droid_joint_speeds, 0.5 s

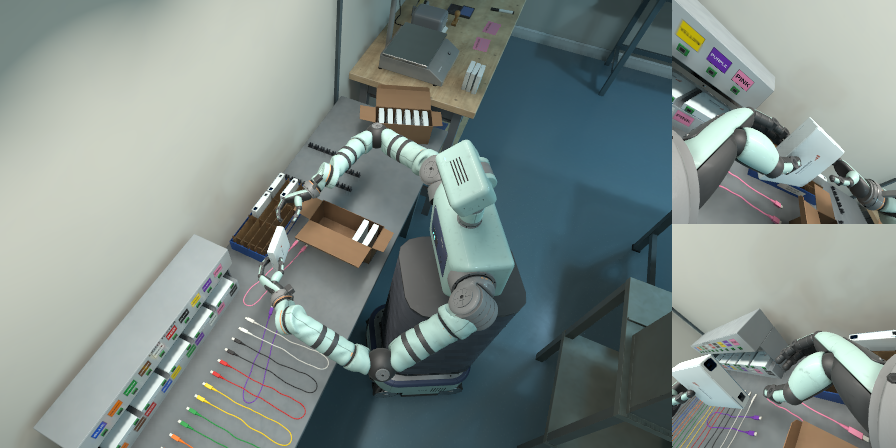R joints 54 68 -44 114 55 -35 135, 573 -131 218, 25 93 -27, 93 -31 -19, 33, tips 13 17 105, 20 62 106, 5 62 105. L joints 53 28 -14 80 113 -61 65, 605 36 238, -25 -97 -1, -95 24 18, 18, tips 12 -24 104, 20 -54 105, 5 -54 105. Torso joints 237. Base. Camera 492 697 1348, -6 -58 -81, -100 5 3

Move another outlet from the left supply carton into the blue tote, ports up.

[-0.24, -0.47, 0.29, -0.03, -0.47, 0.10, 0.20, 0.59, 0.000, 0.000, 0.000, 0.000, 0.000, 0.000, 0.000, 0.000, 0.000, 0.00, 0.00, 0.00, 0.00, 0.00, 0.00, 0.00, 0.96, 0.000, 0.000, 0.000, 0.000, 0.000, 0.000, 0.000, 0.000, 0.000, 0.000, 0.000, 0.000, 0.000]
